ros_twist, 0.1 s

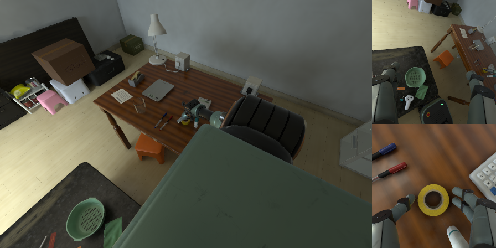R 451 -612 785, 35 -25 -90, -45 -89 7, 74, tips 0 -47 146, 12 44 147, -12 45 147. L 640 257 1092, 45 -54 -71, -38 -84 40, 126, tips 0 75 145, 12 -74 147, -12 -74 147. Camera 94 -63 1598, 33 -50 -80, -84 -54 0

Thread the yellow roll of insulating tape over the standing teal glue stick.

right_twist: {linear: {x: 0.000, y: 0.000, z: 0.000}, angular: {x: 0.00, y: 0.00, z: 0.00}}
right_gripper: {position: 0.075}
right_thumb: {thumb_x: 0.000, thumb_y: 0.000, thumb_z: 0.000}
right_index: {index_x: 0.000, index_y: 0.000, index_z: 0.000}
right_middle: {middle_x: 0.000, middle_y: 0.000, middle_z: 0.000}
left_twist: {linear: {x: 0.000, y: 0.000, z: 0.000}, angular: {x: 0.00, y: 0.00, z: 0.00}}
left_gripper: {position: 0.126}
left_thumb: {thumb_x: 0.000, thumb_y: 0.000, thumb_z: 0.000}
left_index: {index_x: 0.000, index_y: 0.000, index_z: 0.000}
left_middle: {middle_x: 0.000, middle_y: 0.000, middle_z: 0.000}
